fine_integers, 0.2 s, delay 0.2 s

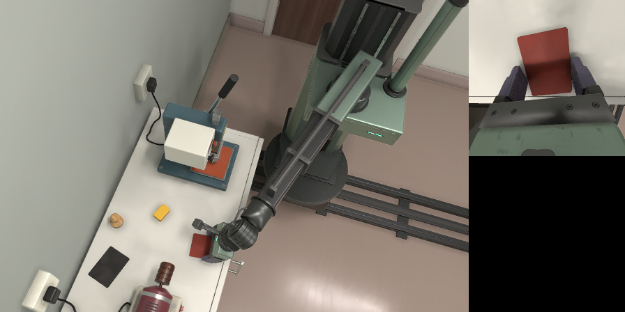R 727 -315 23, 6 -43 -90, -99 -12 0, 73. Base. Camera 1088 -268 1269, -48 -5 -87, -27 96 10
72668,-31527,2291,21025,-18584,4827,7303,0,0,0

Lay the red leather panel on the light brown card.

72665,-31525,2265,21025,-18587,4826,8803,-1,9,0
